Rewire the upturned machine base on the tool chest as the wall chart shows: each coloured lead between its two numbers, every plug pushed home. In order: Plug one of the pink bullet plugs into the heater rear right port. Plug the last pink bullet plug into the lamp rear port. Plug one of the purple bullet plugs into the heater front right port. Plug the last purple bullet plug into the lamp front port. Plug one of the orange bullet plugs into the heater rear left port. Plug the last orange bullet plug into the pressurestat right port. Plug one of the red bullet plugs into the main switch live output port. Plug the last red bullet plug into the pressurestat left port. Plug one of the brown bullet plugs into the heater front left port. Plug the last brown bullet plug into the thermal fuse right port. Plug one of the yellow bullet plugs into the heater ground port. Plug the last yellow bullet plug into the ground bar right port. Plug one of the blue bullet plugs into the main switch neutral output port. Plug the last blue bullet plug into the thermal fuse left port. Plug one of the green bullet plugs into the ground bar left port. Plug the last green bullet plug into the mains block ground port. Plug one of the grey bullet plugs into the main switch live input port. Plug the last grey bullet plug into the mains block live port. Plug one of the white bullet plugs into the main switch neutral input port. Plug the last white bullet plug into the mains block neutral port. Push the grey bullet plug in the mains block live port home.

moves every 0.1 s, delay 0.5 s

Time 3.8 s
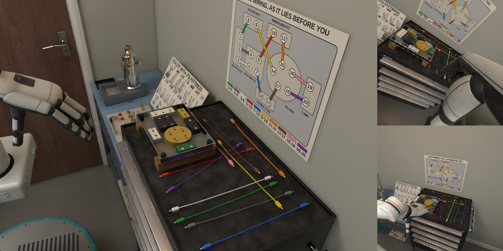C537 R414620400500600500596500528136t521485675i530648677m506649678r482650673l460647646e308561455

hold
Ri499500500m500498500
Ri497500500m500473498r500485502l500497502
Ri494500500m501437479r501441491l502469509
Ri493500499m502423446r502416458l509424494
Rm503445439r503429424l511414454
Rm502477457r501468434l507445436
Rr501494465l501486451
Rm500498491l499502478
Rm500500493r501500498l500502493
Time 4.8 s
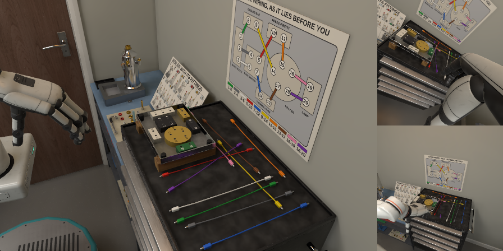C537 R414620400500600500596500528118t521485675i525648677m506600666r483608670l461626654e308561455

Rl501500497 B501497501
Rl501500498 B505491502
Rl501500498 B510482505
B514473507
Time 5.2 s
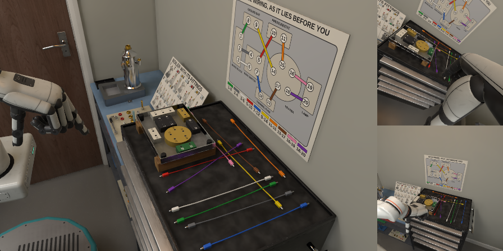C537 R414620400500600500596500528097t521484675i522643678m509562612r485556596l469555591e307561455

B518464509
B522457511
B525452513
B528447514
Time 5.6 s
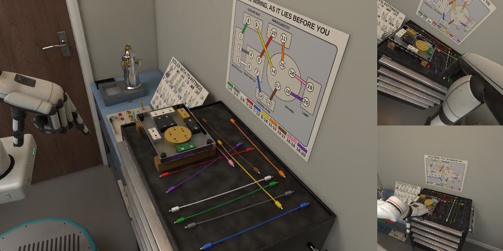C537 R416620399500600500596500528097t521484675i522643678m509562605r486557594l469555586e309561454

B530444515
B531442515
B531441515
B530443515
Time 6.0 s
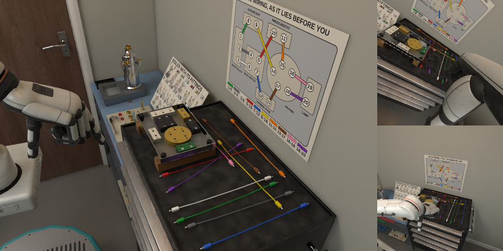C537 R428620390500600500595500531097t521484675i522643678m509562605r486557594l470556585e320561442

B528445515
B527448514
B524453512
B521461510
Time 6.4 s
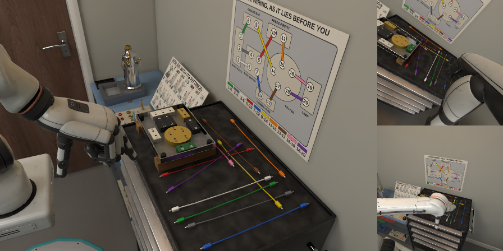C537 R450620375500600500594500535097t521484675i522643678m509562605r486557594l470556585e339561422

B517468509
B512476507
B508485504
B503494501
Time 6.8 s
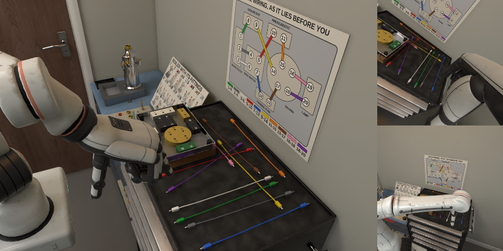C537 R474620360500600500592500540097t521484675i522643678m509562605r486557594l470556585e359561404

hold
hold
hold
hold
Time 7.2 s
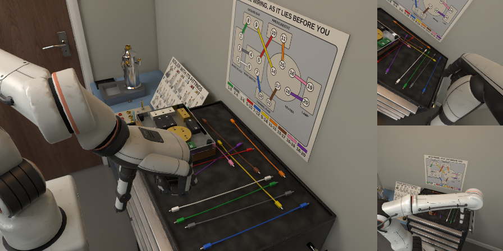C537 R486620354500600500591500542097t521484675i522643678m509562605r486557594l470556585e371561393

R509507514t500503501i499499500
R518515530t500508501i500494500
R525520540t500511501i500491500
R528522544t500512500i500491499
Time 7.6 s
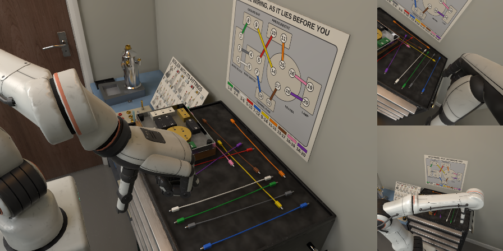C537 R486620354500600500591500542097t521484675i522643678m509562605r486557594l470556585e373561392

R529524546t500512500i500491499
R529524547t500513500i500489500
R529523547t500513500i500488500
R528523547502499498500t500512500i500487500
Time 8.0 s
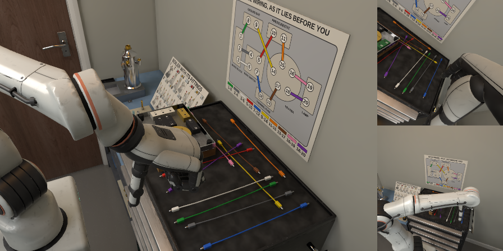C537 R492624362499600500591501542088t522490677i521638679m509562605r486556594l470556585e372561390

R529524548503498498500t500511500i500488495
R529524547504498498500t500510497i500488487
R529523546505497499500t500510492i502488480
R528523546505497499500t500510484i502490484
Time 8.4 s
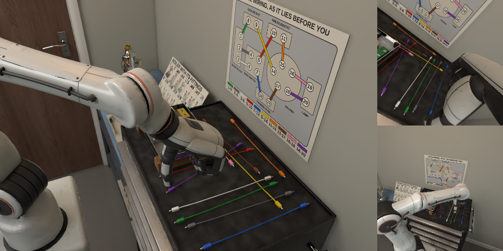C537 R503634379498600499591502542069t522504677i522626678m509562605r486556594l470556585e376559383

R529523546505497499500t501507485i502490492
R529524547506497499500t500503491i501490498
R528528545506497499500t501506493i500493500
R525531542505497499500t502511495i501495500
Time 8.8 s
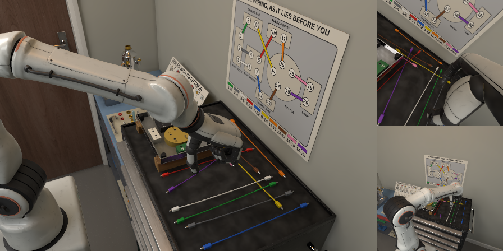C537 R517645403498600502589501545042t522521675i522606669m509562605r486557594l470556585e388558380

R520537533505498499500t502511496i501496500
R514542523504498498500t501508499
R507541512503499498500t500503500
R501532504
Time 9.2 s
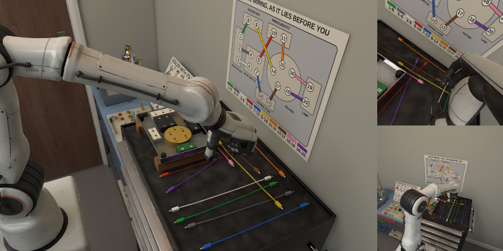C537 R530656423495600508587500549027t522529659i524593657m509562605r486556594l470556585e407559382

R499518500t500502500
Rt500503500
R499500500t500503498i500495498m500500499r500501498l500500499
Rt500501500i499499500m500500501r500501500l501500500
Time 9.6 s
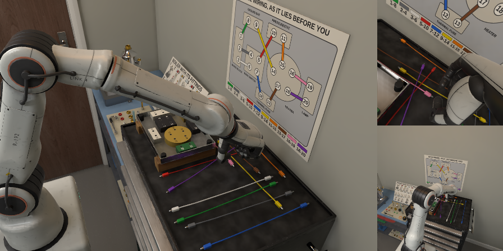C537 R538673436494599512585498553013t524541655i525589657m509562605r486557594l470556585e423564387

R499501501t500501499i500498499m500500499r500500499l500500499
R497505508500497500500t500501501i500499501m500500501r500500501l501500500
R496511514500494500500t501500500i500499500
R497513512t500502499i500497499m500500499r500500499l500500499
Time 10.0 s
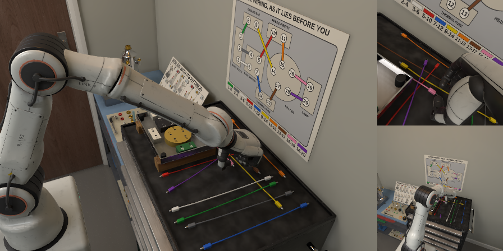C537 R538680436495599513585497553011t524543655i525589657m509562605r486557594l470556585e428566387

R498511505t500501500i500499500m500501501r500501500l500500501
R498508501t500502499i500497499m500501500r500500499l500500499
R498506500501500500500t500501501i500500501m500500501r500500501l500500501
R497506499t500501500i500500501
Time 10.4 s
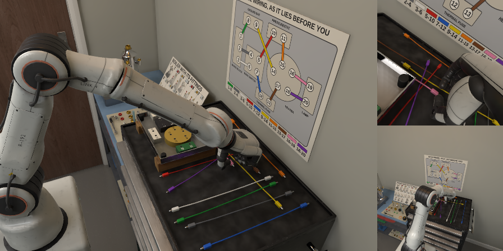C537 R537682439495599513583497555007t524545654i525587657m509561605r486557594l470556584e428567388

R497506499t500503500i500498500m500500497r500501497l500500498
Rt500504499i500495499m500500495r500500496l501501496
Rt500504499r500500496
Rt500503499m500500495r500500496l501501496
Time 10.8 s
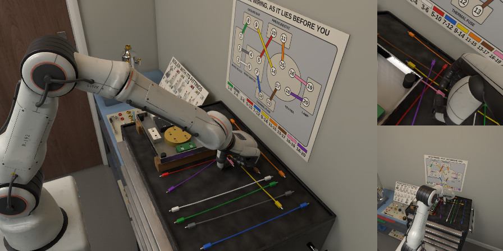C537 R537686442495599513582496557005t525547654i525585655m509562605r486557593l470556584e431568389

Rt500503500i500497500m500500496r500500496l501501497
Rm500500496r500501496l501501497
R497503499m500500496r500501496l500501497
R497499499t500502500i500497500m500500496r500501496l500501497
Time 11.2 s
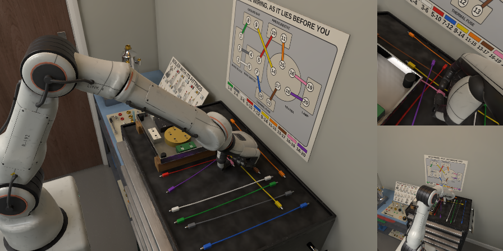C537 R537686442496599514582496557001t525550653i526583654m509562601r486557590l470556582e431568389

R497495499t500502500m500500496r499501496l500501497
R498491499t501503500i501496500m500501496r499501496l500501497
R499486499t500502500i500498500r499501497l500501497
R500483500t500501500i500499500m500502499r500502499l500500499
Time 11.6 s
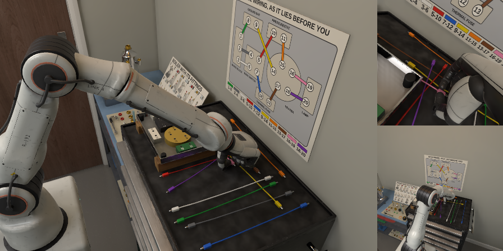C537 R537686442495599514582496557000t525552652i526581654m509562596r486558586l470558578e431568389

R499486500i500499500m500500502r500501502l501499501
Ri500498500m500500503l501499503
R499498499m500499504r500500503l501499503
hold
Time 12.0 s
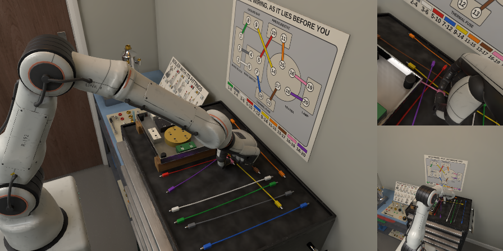C537 R537684442495599514582496557000t524552653i526580655m509562591r486559581l469559574e430568389

hold
hold
hold
R498498499
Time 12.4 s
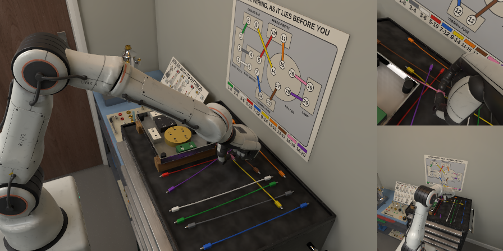C537 R537679442495599514582496557000t524552654i526580656m509563592r486560582l469558574e428567389

hold
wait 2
R500500488500495500500
R500501476500490500500t500502500i500497499
R500503470500489500500
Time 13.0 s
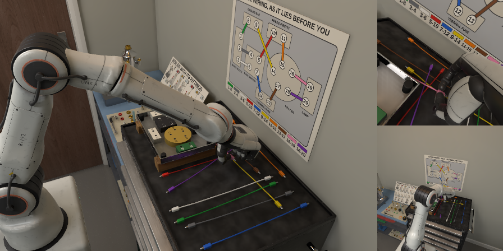C537 R536679442495599513582497557000t524552654i526580656m509562594r486560584l469558576e428566388

R500505471501489500500t501504499i501496498m500501499r500500499l500500499
R500507472501489500500m500501497r499501497l500501498
R500510474500490501500t501505498i501495497l500501497
R499511484500494501500m500501497r500501497
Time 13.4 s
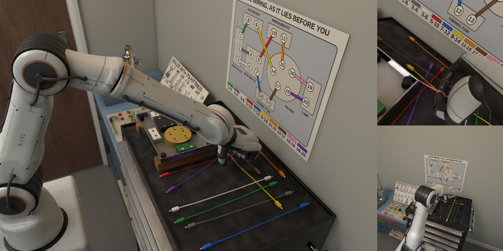C537 R536679438494599513579497561000t524552654i526580656m509562594r486560584l469558576e428567388

R499511493t501506497i501494497r500501498
R499507499m500501498
R499503500t500504499i500496499m500500499
Rt500501500i500499500m500499500
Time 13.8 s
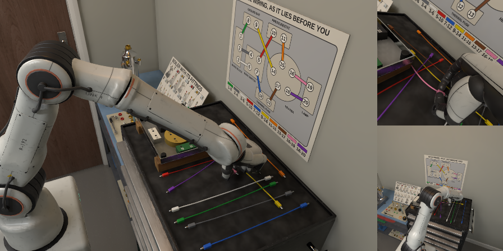C537 R537682426493599512568496573000t524552654i526580656m509563592r486560582l469559575e433569383

Rt500499501i500501500m500500501r500499500
Rt500498500m500500501
Rt500497500i500502499
Rt500496501i500502500
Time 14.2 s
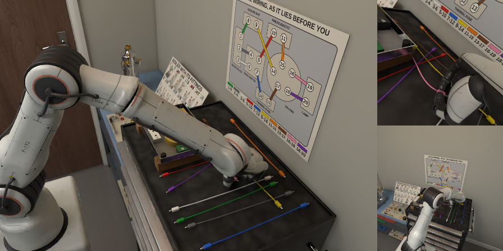C537 R537686423492599512565496576000t525553654i526579656m509564590r486561580l469559573e436571382

Rt500495501i500503500
hold
Rt500495502
hold
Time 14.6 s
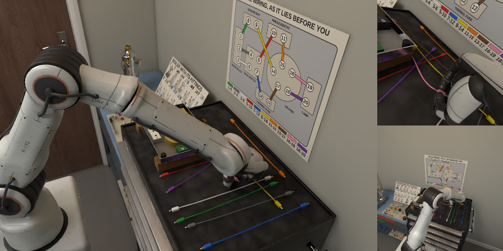C537 R537686423492599512565496576000t525552653i526581656m509564590r486560580l469559573e436571382

R498500500t499494502i499502500m500500501r500500501l500500501
R498495500t499492502i499503500m500498507r500499502l500500504
R499490498t499492502m500500508r500498509l500499505
R503485493t500497501i500502501m500500509r500498508l501497508
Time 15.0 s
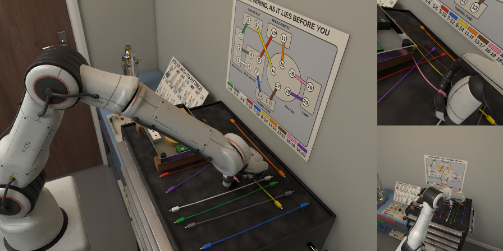C537 R537686423492599512565496576003t525550653i526584656m509564590r486560580l469559573e436571382

R507484488t501502500m500500503r500499504
R505490490t501504499m499500503r500500503l501500503
Rm499500503r500500503l501500502
Rl501500502
